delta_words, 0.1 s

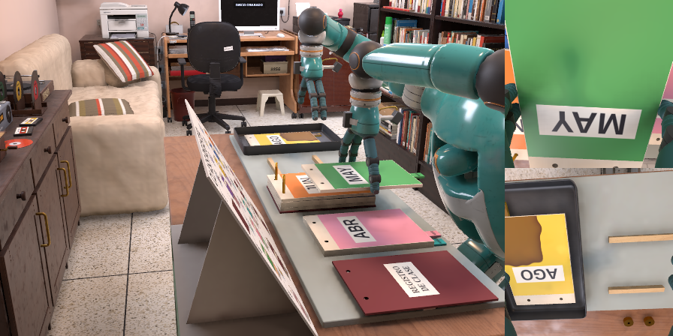R 156 348 1419, 1 100 1, 18 1 -98, 126, tips 0 -91 135, 12 90 136, -12 91 136. L 223 389 1037, 0 100 1, 17 1 -99, 126, tips 0 82 141, 12 -80 143, -12 -80 142. Base. Camera 488, 0 34 94, 100 0 0

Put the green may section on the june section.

R right 0 tipaway 0t500500500i500500500m500500500 L right 1 up 3 away 52 tipaway 0t500494503i500505502m500505502
